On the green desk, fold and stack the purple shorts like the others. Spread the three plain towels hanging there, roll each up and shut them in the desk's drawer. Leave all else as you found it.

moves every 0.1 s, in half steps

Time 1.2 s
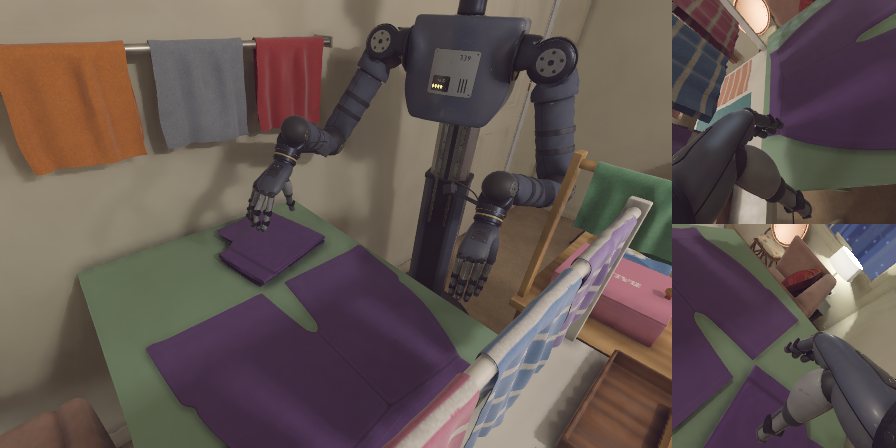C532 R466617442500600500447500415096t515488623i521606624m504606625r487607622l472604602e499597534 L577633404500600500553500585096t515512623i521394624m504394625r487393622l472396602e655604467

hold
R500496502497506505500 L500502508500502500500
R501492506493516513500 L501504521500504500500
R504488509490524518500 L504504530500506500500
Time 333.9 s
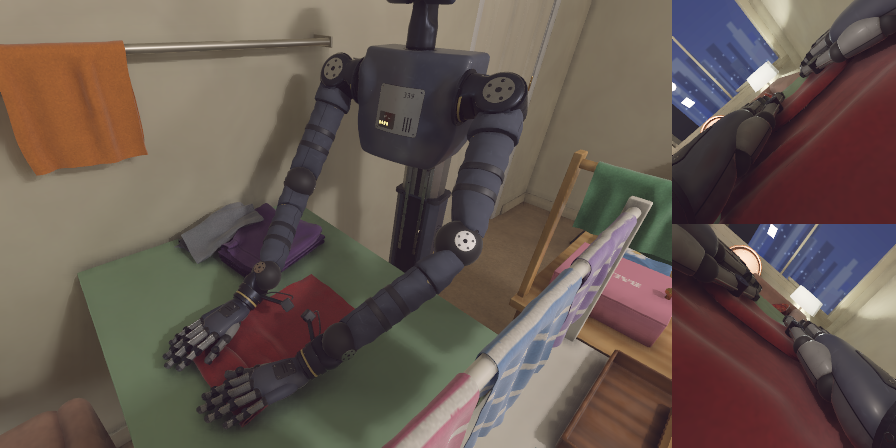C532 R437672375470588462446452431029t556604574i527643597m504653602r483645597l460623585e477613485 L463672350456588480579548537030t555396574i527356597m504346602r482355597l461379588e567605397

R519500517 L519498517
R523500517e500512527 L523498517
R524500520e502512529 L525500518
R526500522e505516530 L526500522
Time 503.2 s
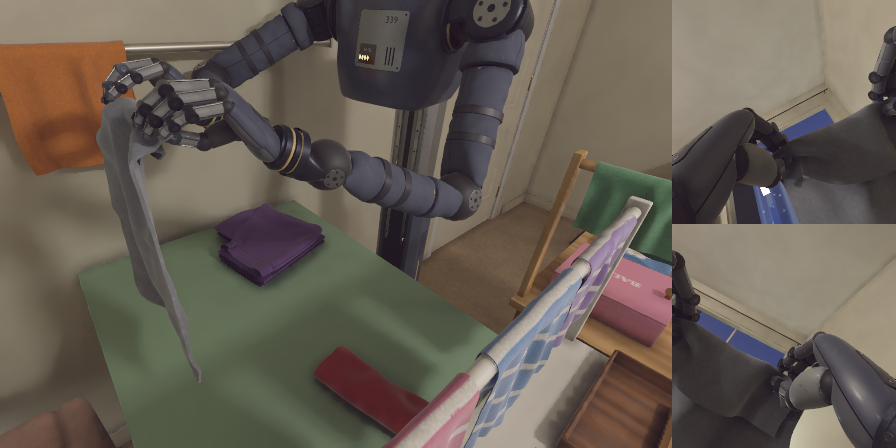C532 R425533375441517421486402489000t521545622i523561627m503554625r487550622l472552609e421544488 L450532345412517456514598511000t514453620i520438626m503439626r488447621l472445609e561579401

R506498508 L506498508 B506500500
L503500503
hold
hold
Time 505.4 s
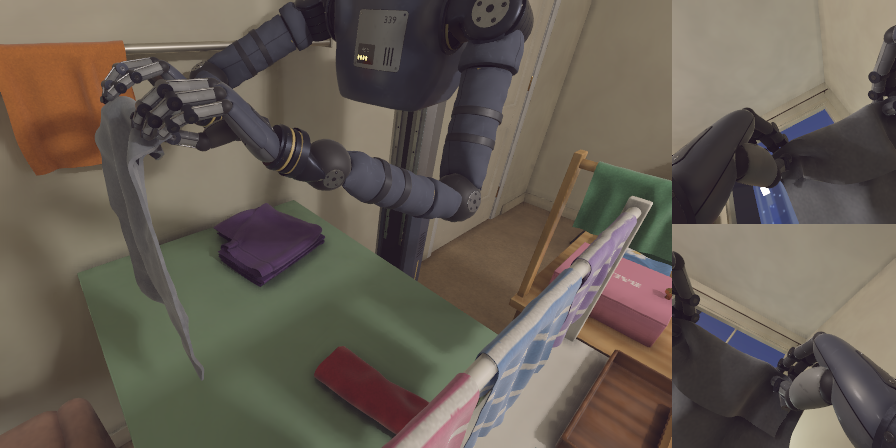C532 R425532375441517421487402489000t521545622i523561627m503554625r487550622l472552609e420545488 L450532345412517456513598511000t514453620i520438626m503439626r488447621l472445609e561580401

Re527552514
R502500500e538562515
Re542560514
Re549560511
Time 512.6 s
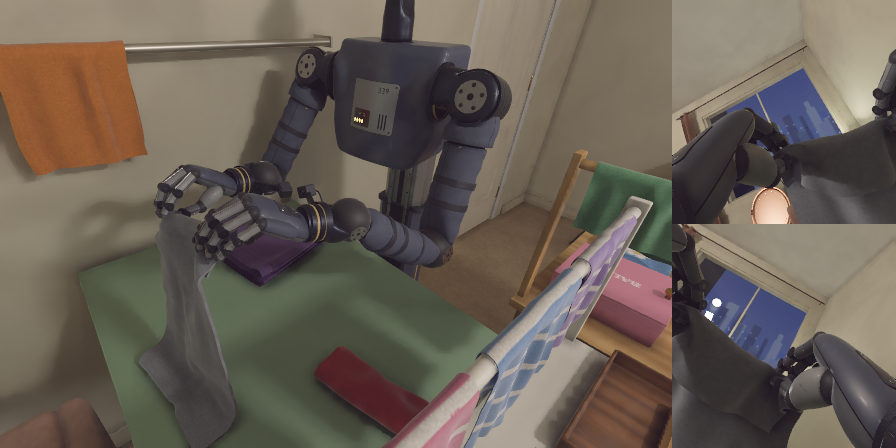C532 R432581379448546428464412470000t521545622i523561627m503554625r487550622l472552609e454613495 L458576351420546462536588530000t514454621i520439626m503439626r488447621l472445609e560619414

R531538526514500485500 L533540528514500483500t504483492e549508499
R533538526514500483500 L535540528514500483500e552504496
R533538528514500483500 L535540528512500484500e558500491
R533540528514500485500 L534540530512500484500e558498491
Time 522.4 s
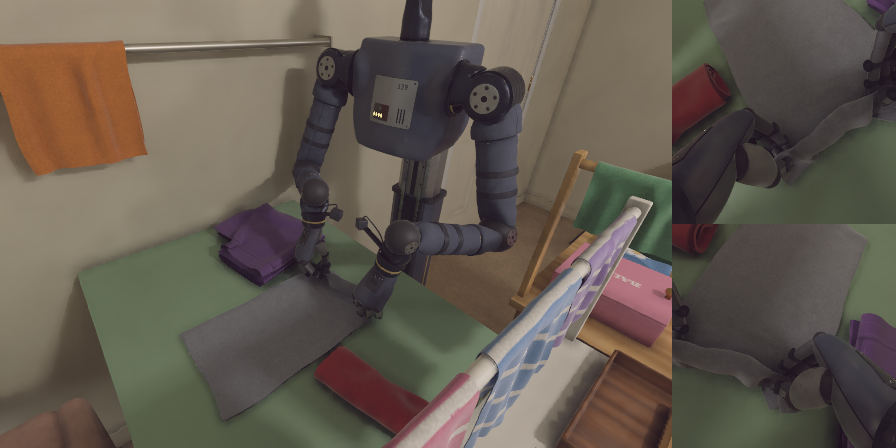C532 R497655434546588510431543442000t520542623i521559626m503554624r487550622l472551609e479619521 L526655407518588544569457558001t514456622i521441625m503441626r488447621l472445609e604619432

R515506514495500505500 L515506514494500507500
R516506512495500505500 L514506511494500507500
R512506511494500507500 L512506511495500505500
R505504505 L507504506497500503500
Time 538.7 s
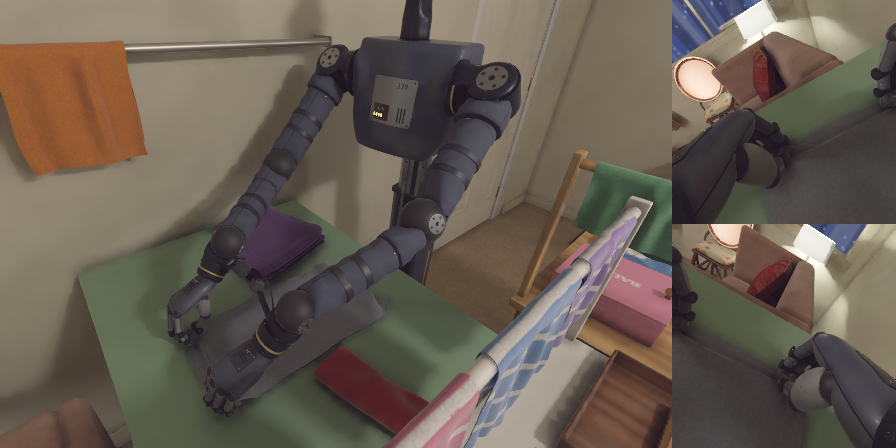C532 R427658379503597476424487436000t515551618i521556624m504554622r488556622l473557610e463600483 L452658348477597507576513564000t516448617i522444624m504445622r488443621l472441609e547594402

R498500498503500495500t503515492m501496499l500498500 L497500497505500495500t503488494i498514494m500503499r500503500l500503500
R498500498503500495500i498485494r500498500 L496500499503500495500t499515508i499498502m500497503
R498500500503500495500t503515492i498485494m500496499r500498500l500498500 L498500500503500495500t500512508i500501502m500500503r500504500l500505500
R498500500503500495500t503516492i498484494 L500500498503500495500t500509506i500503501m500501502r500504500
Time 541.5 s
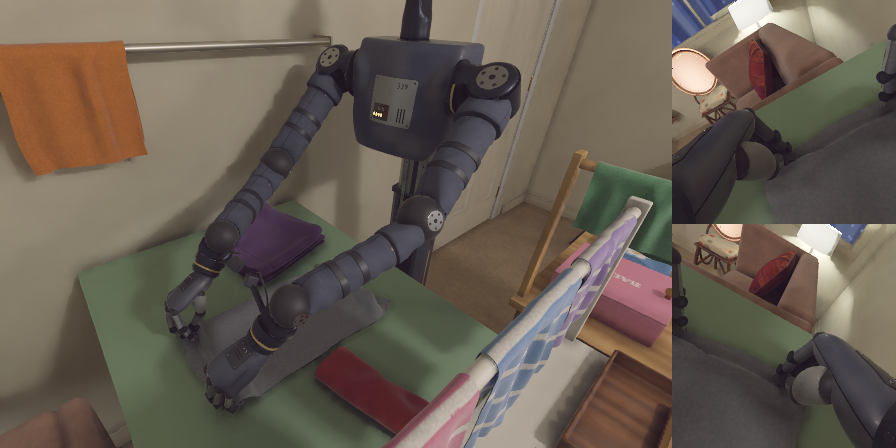C532 R427655379508597479423493436000t514556618i522549624m503551624r488555622l472557609e461598483 L453655349481598512576507564000t514449621i522449625m504450624r488446621l472443610e546592400

R504488501t501477506i500511501m500509501r500507500l500506500 L502488502t501518503i500490500m500491501r500492500l500494500
R502494502t501477507m500510502r500506500l500506500 L502494500t501517504i500492501r500495500
Rt501474507i500513502m500510502r500505500l500507500 L502498500t500521503i500488501m499487502r500493500l500493500
R500498502i500514503m500511503r500504500l500506500 L502498500t500512501i499495500m500493501r500497500l500496500
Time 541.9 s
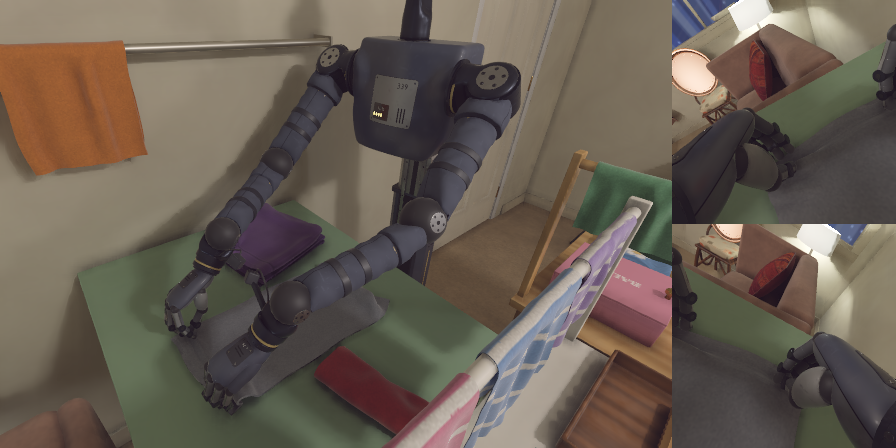C532 R428654379508597479423493436000t514556616i522550621m503553622r488562621l472564609e461598483 L453654349481598512576507564013t514466624i522438626m503439625r488438621l472437609e547593400

R502498500t500471508i501516505m500511503r500505500l500505500 Lt500508500i499494500m500493501r500494500l500494500
R502498500502500500500t500471507i502517505m500512503r500503500 Li499497499m501496500r500496500
Ri502517505
Rt499472507i502516505
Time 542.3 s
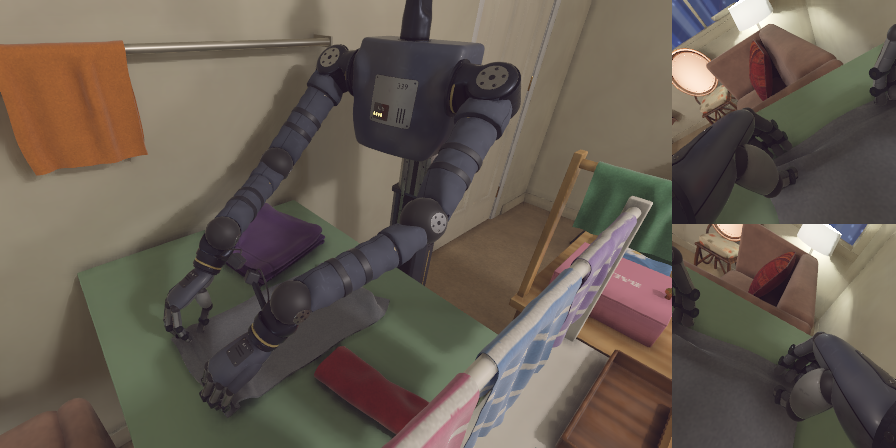C532 R428653379508598480423493436018t514531622i523565626m503564625r488566622l472568609e461598483 L453653349481598512576507564022t514472624i521435625m504434625r488434621l472432609e547593400

Rt500491502i499504501
Rt500495501i499503500m501503500r500503500l500503500 Lt501502500i500497500m500498500r500498500l500497500
L502500502
Rt501496500i499504499m500505500r500505500l500505500 Lt500505500i500495500m500496500r500495500l500495500
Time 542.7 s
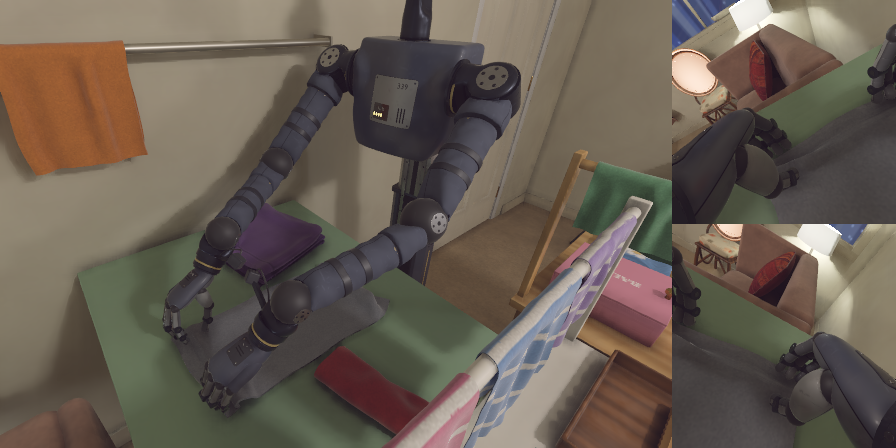C532 R428653379508598480423493436028t514525623i523569627m504567625r488568622l472570609e461598483 L453653349481598512576507564027t515474624i521432625m504432625r488432621l472430609e547593400

Rt501497501
Rt501498501 L500498500
Rt501500501i499500499m500501500 Lm500499500
Rt501498500i499502499m500503500r500503500l500503500 Lt500503500i500498500m500497500r500497500l500497500
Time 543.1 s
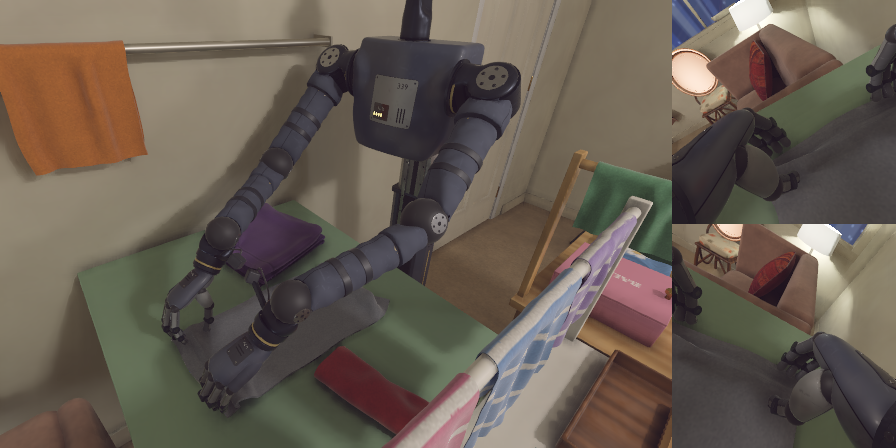C532 R428653379508598480423493436033t515522624i521571625m504571625r488571622l472573609e461598483 L453653349481598512576507564033t515477624i521429625m504430625r488428621l472427609e548593400

R502500502t500498500i500502500
Rt500496500i500505500m500504500r500504500l500504500 L502500500t500504500i500496500m500495500r500496500l501495500
hold
Ri500502500 Ll500498500
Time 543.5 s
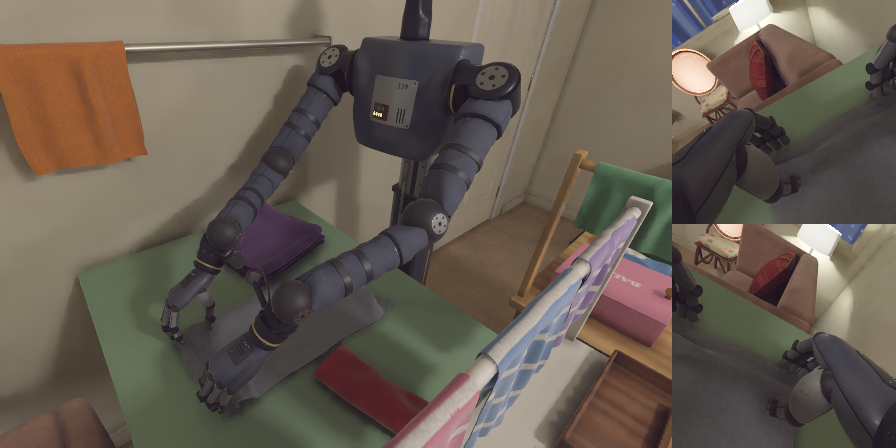C532 R428653380508598480423493436042t515518624i521576625m504575625r488576622l472578609e461598484 L453653349481598512576507564042t514481624i521425625m504424625r487424621l473422609e548593400

hold
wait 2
R517486514t500499500i500501500m500501500r500501500l500501500 L517488514t501501500i500499500r500499500
R536476529498500502500 L536476531498500502500t501502500m500499500l500499500
R545478537497500503500r500501500l500501500 L544478539497500503500
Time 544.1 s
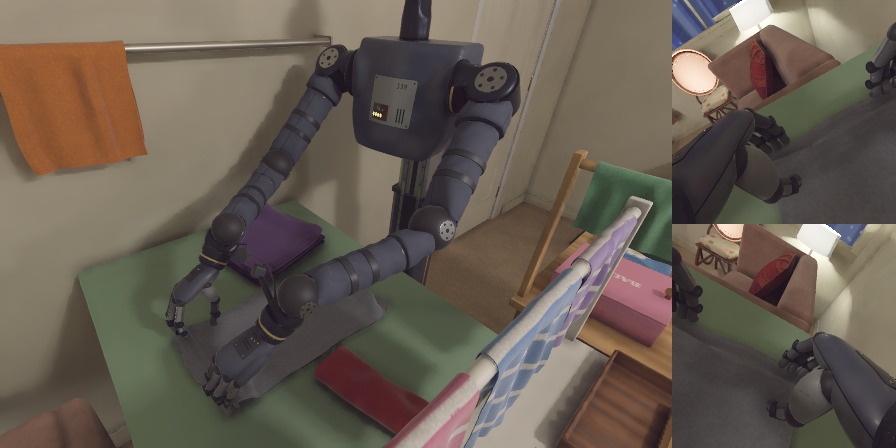C532 R432651382507598479423492436043t515518624i521576625m504576625r488577622l472578609e461602488 L457651352481598511576508564043t515482624i521424625m504424625r487423621l472421609e555599401

R546484539497500503500 L546484539497502503500
R550496542e505528550 L550496542e569536512
R555506545 L553504545
R559510548 L557510548
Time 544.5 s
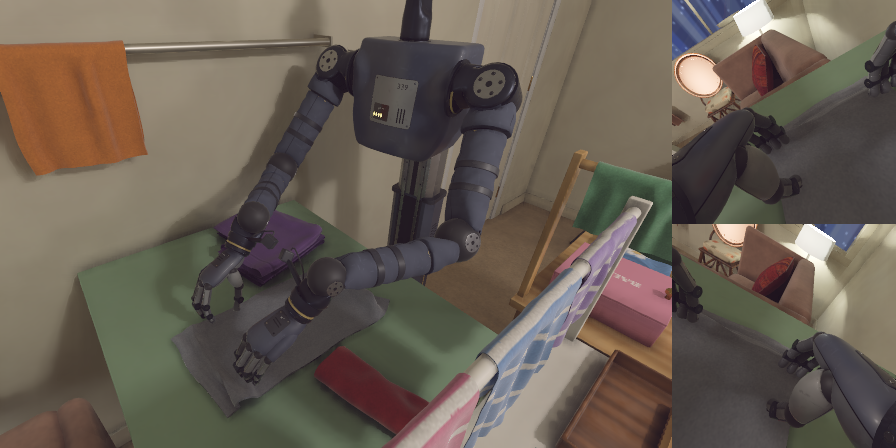C532 R443649392506597478423490436044t515518624i521577625m504576625r488577622l472579609e463608500 L468649362480597509577510564045t515483624i521424625m504423625r487423621l472421610e570608405

R559512548t500501500r500499500l500499500 L556512550t500499500r500501500l500501500
R546514539t500500501i500499500 L548514540t500495500i500502500m500501500
R533516528 L535516528t500500501i500499500m499500500
R517524514 L517524514t500500501i500500501m500501500
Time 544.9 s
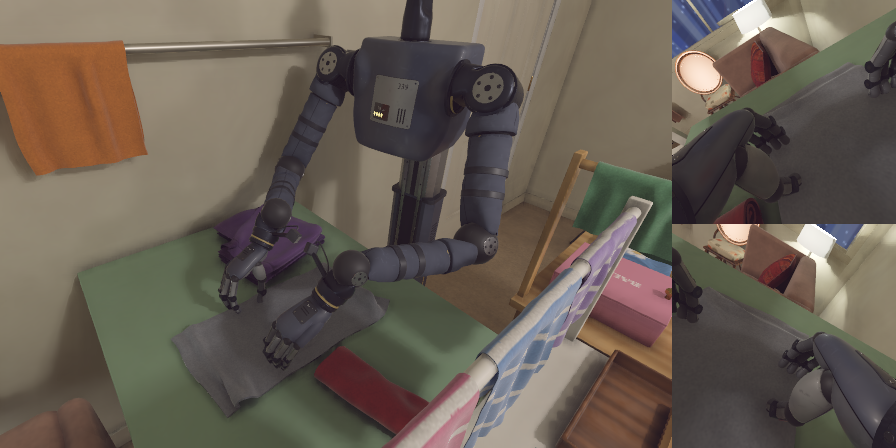C532 R453652401506597478423490436043t515518625i521576625m504576625r488576622l472578609e467613508 L479652371479597509576510564041t515481624i521425625m504424625r487424621l472422609e582613410

R507528506502500498500 L505528505502500498500
R504526501503500497500t500500499 L502526502503500497500i500501500
R502520500 L500520502503500497500
R498510498500498498500 L498510500
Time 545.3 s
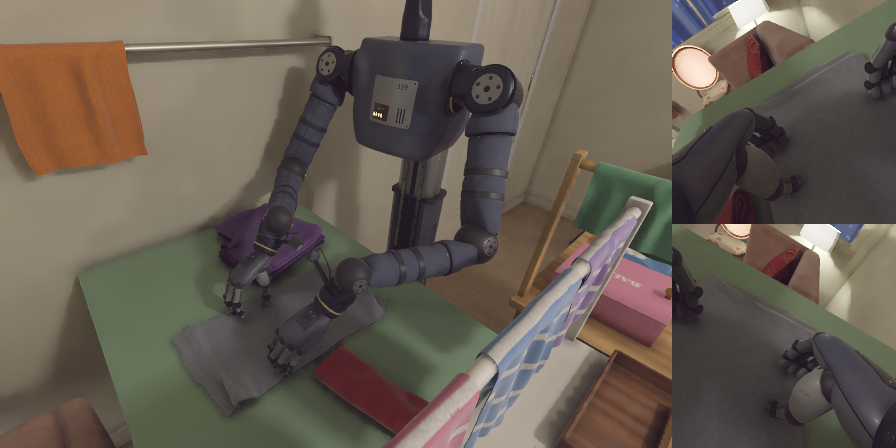C532 R455658402507598479423492436043t515518624i521576625m504576625r488576622l472578609e469614509 L480658371481598511577508564042t515482625i521425625m504424625r487424621l472422609e582613411

R495504497 L495504497t500500499
R488504491 L490504491
R483504486 L485504486
R477504483t500501501e488490483 L478504481
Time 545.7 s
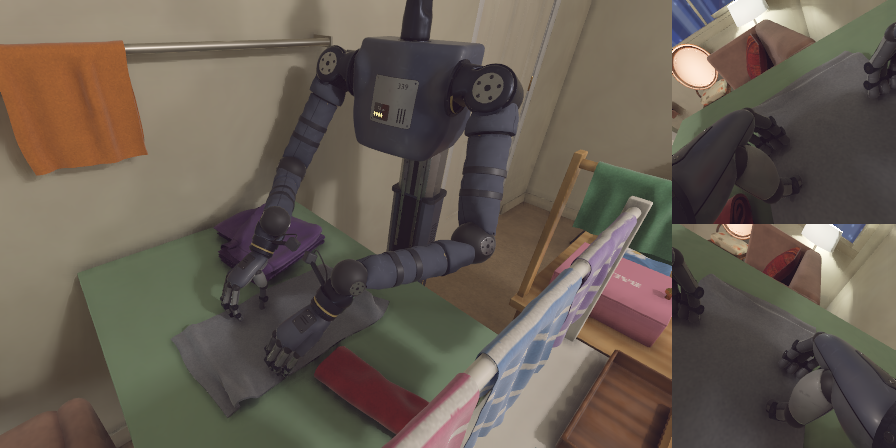C532 R453658400508598479424493436044t515517624i521576625m504576625r488576622l472578609e468613507 L478658370481598511577507564043t515483624i521425625m504424625r487424621l472422609e580613410

R474504480e486488478 L474502478
R468504476t500504500i500498500m500499500r500495500l500495500e489488475 L471502475t499499500
R465504472t500510499i500496500m500498500e490486471 L465502472
R460504468t501514498i500494500m500497500 L462504469
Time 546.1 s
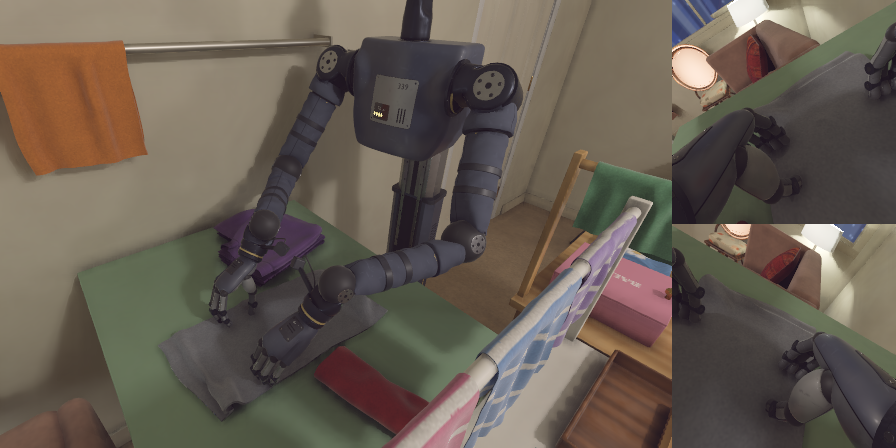C532 R447658395508598479424493436041t516519624i521574625m504575625r488572622l472574609e465610502 L472658364481598511577507564043t515483624i521425625m504424625r487424621l472422609e572610407

R460504468t500509499m500497500r500497500l500497500 L462502469
R476502480m500497500r500496500l500496500 L478502481t499499501
R491500494t499500500i500498500m500497500r500495500l501495500
Rt499499500 L500502500t499498500
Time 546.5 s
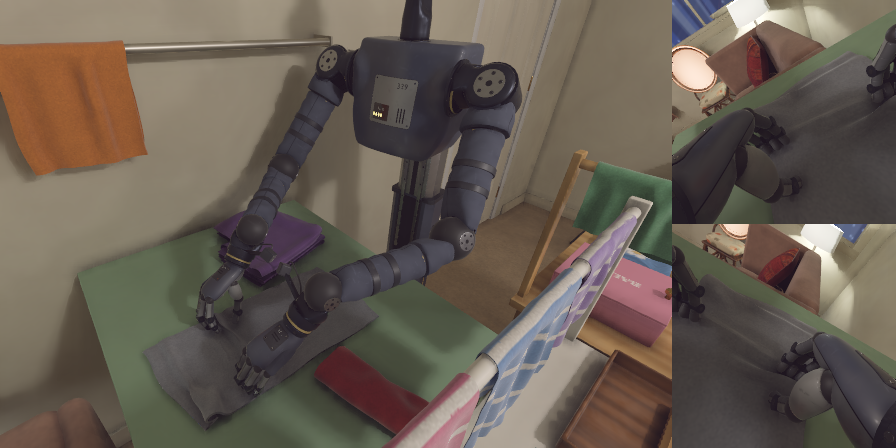C532 R441658390508598479424493436028t516527624i521569625m504571625r488568622l472570609e464608497 L466658360481598511577507564044t515483625i521425625m504424625r487424621l472422609e566606405

Rr500497500l500497500 Lt499498500
Rm500499500 Lt499498500
hold
R500504500t500499501r500499500l500499500
R498504500
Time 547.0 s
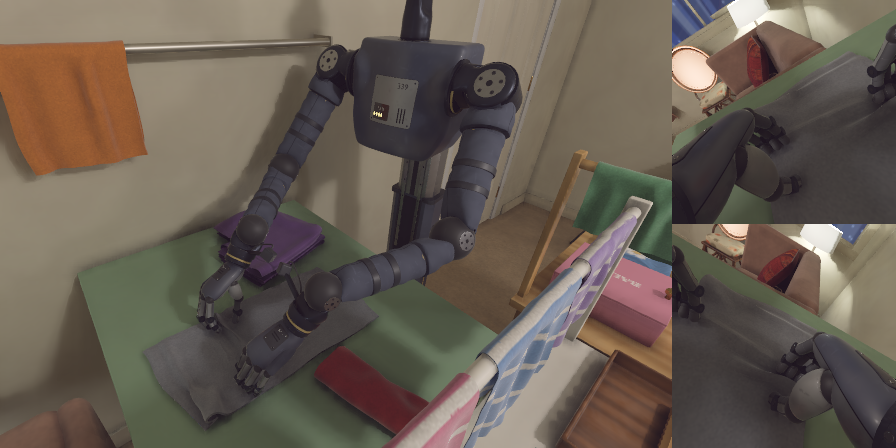C532 R441658390508597479424492436027t516526624i521568625m504569625r488565622l472566609e464608497 L466658360481598511577507564043t515482625i521425625m504424625r487424621l472422609e566606405

Rr500499500
Rm500499500r500498500l500499500
Lt500498499
hold
Rt499500500
R500504500 Lt499499500
R495504495 L497502497t499500500
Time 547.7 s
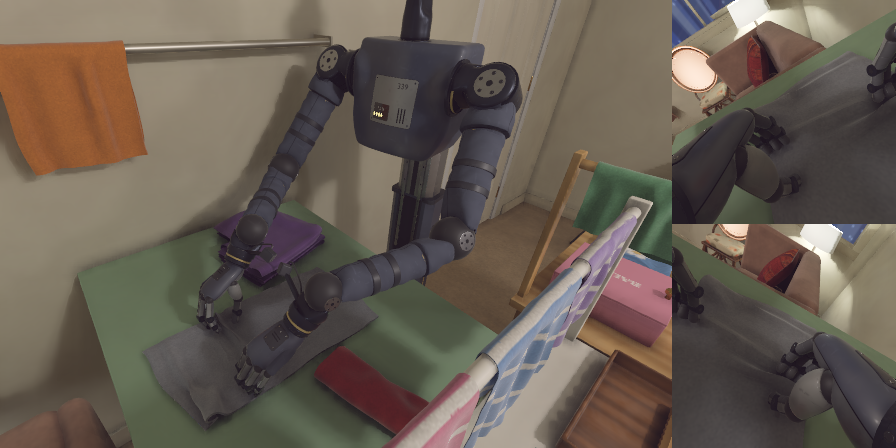C532 R441658390508598479424492436027t516526624i521568625m504568625r488563622l472565609e464608497 L466658360481598511577507564042t515481624i521425625m504424625r487424621l472422609e566607405

R485504486l500499500 L485502486
R476504480 L476502478
R472504477 L472502477
R474504480 L476502480
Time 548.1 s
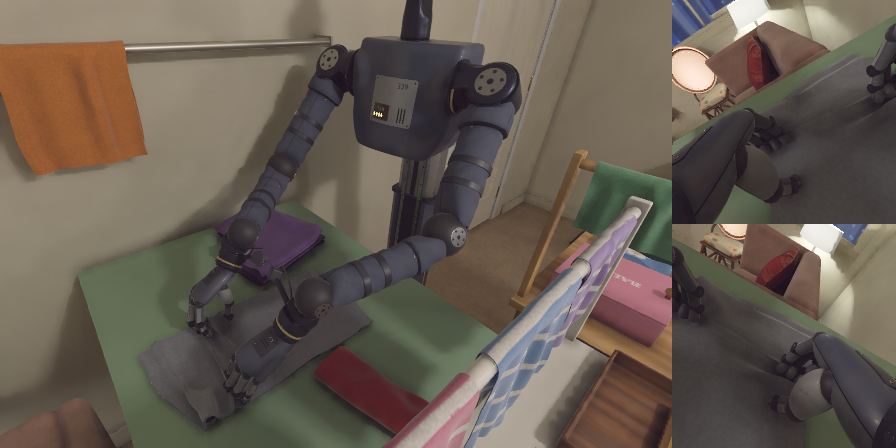C532 R436658386508598479424493436028t516525624i521568625m504568625r488563622l472564609e463605492 L461658356481598512577507564042t515482624i521425625m504424625r487424621l472422609e560603403

R479502483 L481502483
R483502486 L485502486
R488502489 L488500491
R491502494t499500500r500501500l500501500 L491502494t500503500i500497500m500497500r500497500l500497500
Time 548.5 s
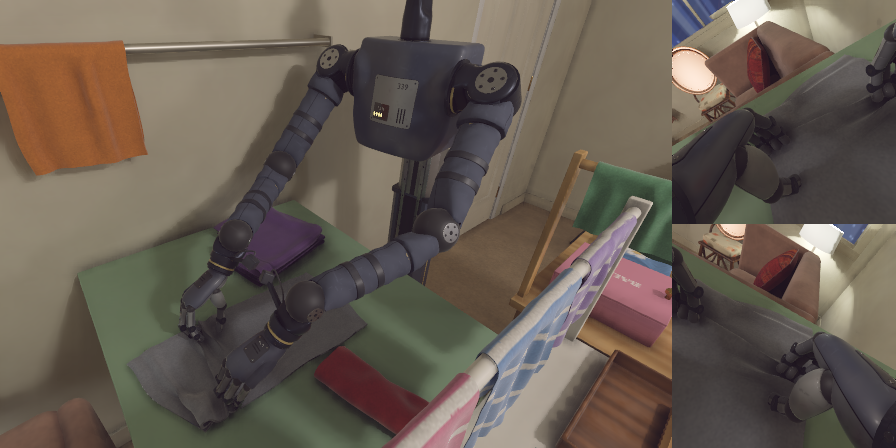C532 R433658384508598479424493436028t515525624i521568625m504568625r488563622l472564609e462603489 L458658354481598511577507564043t514482624i521425625m504424625r487424621l472422609e555600402

R495502497t500497500i500503500m500504501r500506500l500506500 L495500495
Rt500495500i500505500m500506501r500510500l500510500 Lt501506500i500495500m500495500r500495500l500495500
R498502500502502498500t500488500i500512500m500512500r500516500l500513500 L498502500502500498500t500505500
Rt499494500i500505500m500506500r500509500 L498502500t500508500i500495500m500495500r500495500l500496500
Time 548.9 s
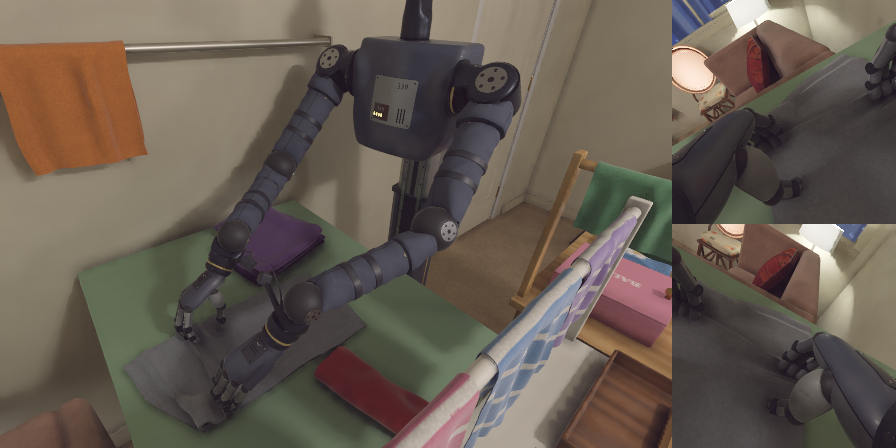C532 R433658383509598480423494436043t516518624i521577625m504577625r488576622l472577609e462602488 L458658353482598512577506564052t515487624i521420625m504420625r487419621l472416610e554599402

Rt499487500i500510500m500512500r500511500l501510500 Lt500507500
Rt499488500i500506500m500508500l501506500 L500500500t500506500
Rt499488500m500507500l501505500 Lm500498500
R500502498t499491500i500502500l500503500 Lm500498500
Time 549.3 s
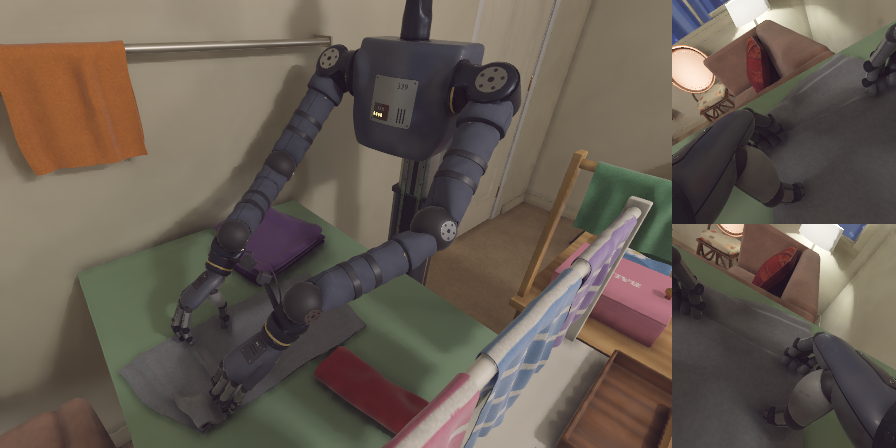C532 R432658383509598480423494436061t515508624i521583625m504585625r488584622l473585609e462602488 L458657353482598512577506564060t515492624i521417625m504417625r487416621l472414610e554598402

Rm500499500
hold
Rt500504500i500498500m500499500r500495500l500495500 Lt500501501
Rt501514500i500493500m500498500 Lm500498501
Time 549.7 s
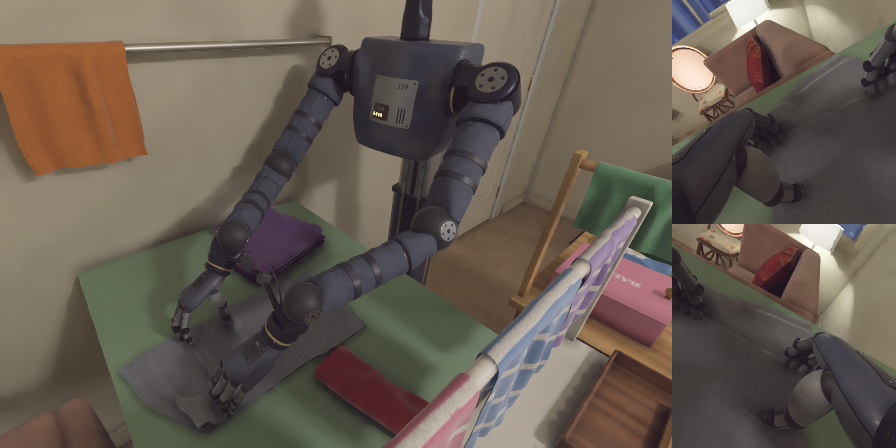C532 R433658383509598481423494436061t515507624i521583625m504584625r488581622l473583610e462602487 L458657353482598512577506564060t515492625i521417625m504416625r487416621l472414610e554598402

R502496500t501524497i500489499m500495499 L500496500t500499500m500499500l501501500
R502482502497498503500t502527496i499487499m500493499r500498500l500498500 L502480502498500502500t500498500i500502500m500501500r500504500l501504500
R503468503495500505500t501516497i500492499r500498500l500497500 L505466503495500505500t500487499i500507500m500504500r500506500l500506500
R509462506494500507500t500500501i500501500m500499500r499500500l500499500 L509464506494500507500t501476497i500513499m500507499
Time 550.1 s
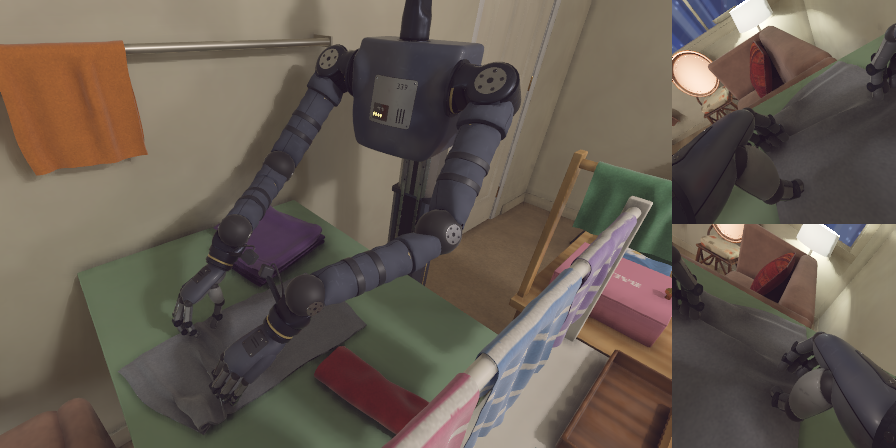C532 R433653384506597478423491436025t517533621i521569624m504578624r488578622l473579610e462603490 L459652353480597510576510564049t515484624i521421625m504418625r487421621l473419610e557600402

R512466509494500507500t499486503i500508501m500502501r500502500l500502500 L510468509496500507500t500501500i500498500m500501500r500501500l500501500
R516474512498500502500t499479503i500512501m500505501r500505500l500506500 L513474513500500502500m500498500r500496500l500495500
R519480517t499486501i500506500m500501500r500501500l500502500e492504519 L519478517t499513501
R528480523503500497500t499491500i500505500m500502500r500502500l500502500 L527480525503500497500i500498500
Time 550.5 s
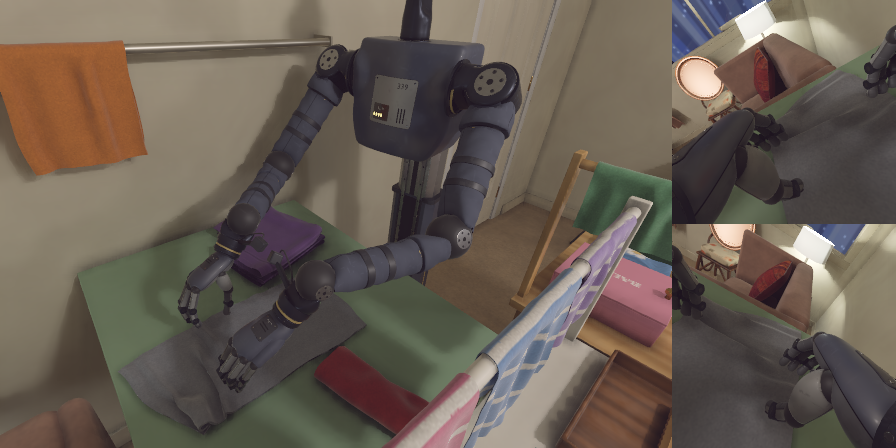C532 R437647387505597477424489436051t515514624i521580625m504581625r487581622l473583610e461605494 L462647357478597509576511564055t515488625i521418625m504418625r487418621l472415610e563604402

R536480529i500502500 L536482531t500501500l500500499
R545480537503500497500t500498500i500501500 L543480536502500498500l500501500
R552484543m501500500 L552484543503500497500t500499500i500501500m500501500r500501500
R557488546503498497500m500499500l500499500 L556486550
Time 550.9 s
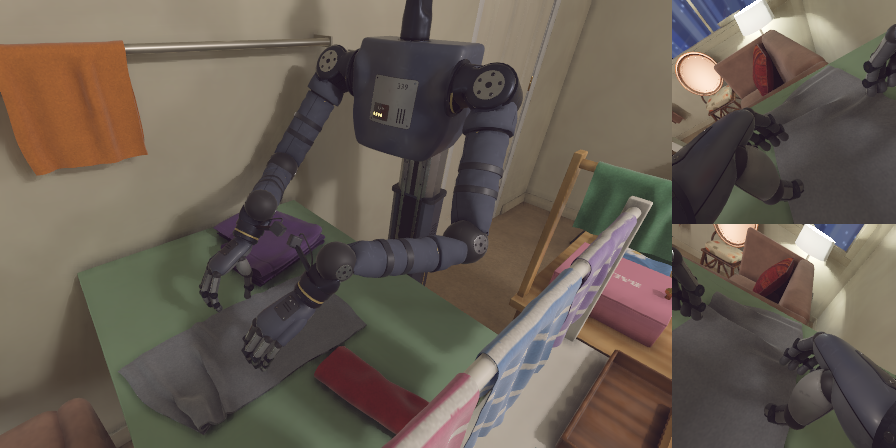C532 R448643396507597479423491436055t515512624i521581625m504582625r488582622l472584610e462608501 L473643366480598510576508564055t515488625i521418625m504418625r487418621l472416609e573608405

R564490552t500501500r500499500 L561490555503500497500t500498500m500500501l500501500e566520515
R571492557503500497500 L568494561t500499500m500501500
R566496554e516516538 L563496555503502497500
R538498529 L536498531
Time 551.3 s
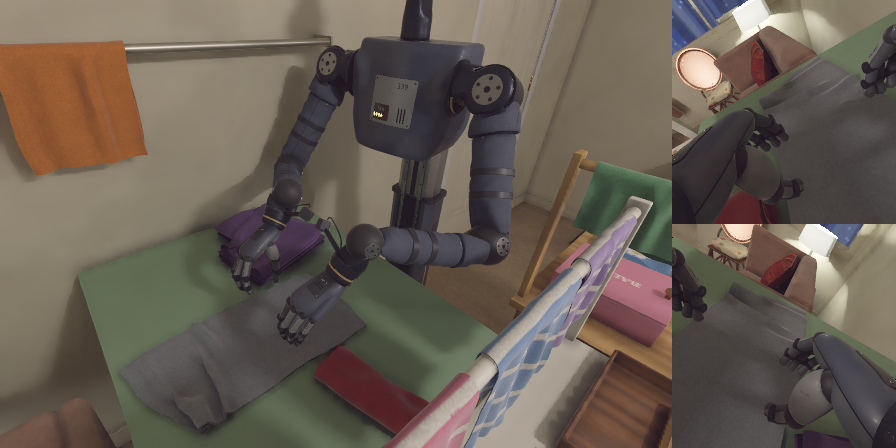C532 R462642407509598480423493436054t515512624i521581625m504581625r488581622l472583610e466613511 L487641377482598512576506564053t515487625i521419625m504419625r487418621l472417609e588613409

L508502508
R497504497
hold
hold
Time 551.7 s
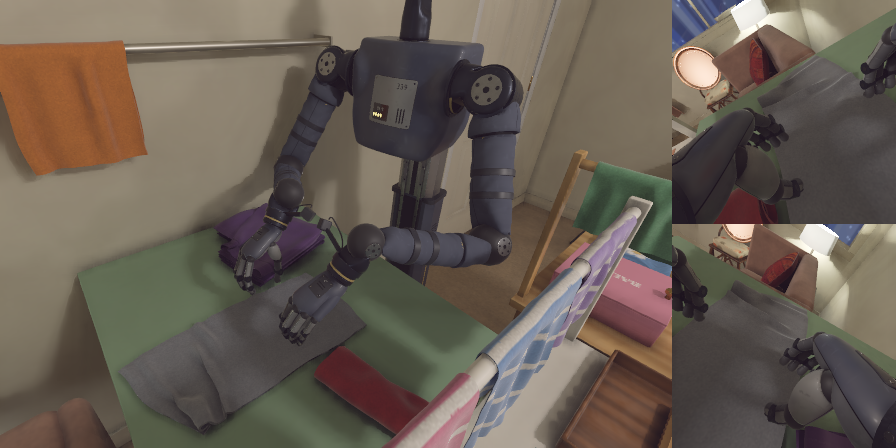C532 R462642407509598480423494436053t515512624i521581625m504581625r488581622l472583610e466613512 L486642378483598512577506564053t515487625i521419625m504419625r487418621l472417609e590613410

L502498502
R502496502 L502498502
hold
R500500500
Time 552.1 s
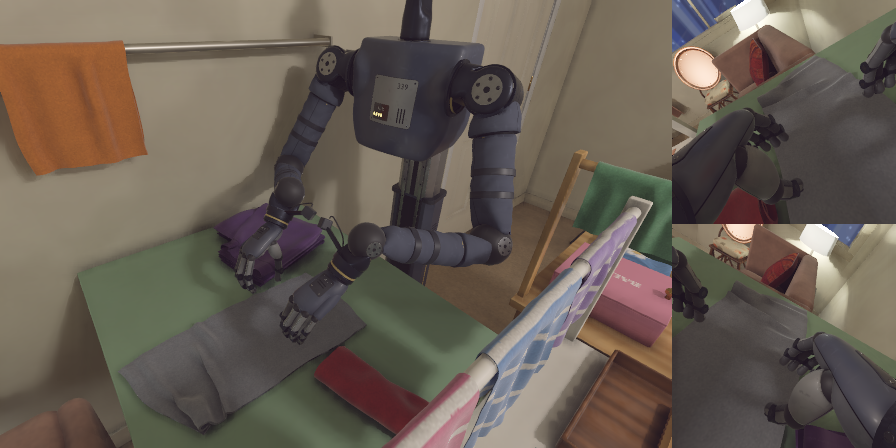C532 R462642407509598480423494436053t515512624i521581625m504581625r488581622l472583610e466613512 L487642378483598512577506564053t515487625i521419625m504419625r487418621l472417609e590613410

hold
hold
hold
Le491512523
Le478522544
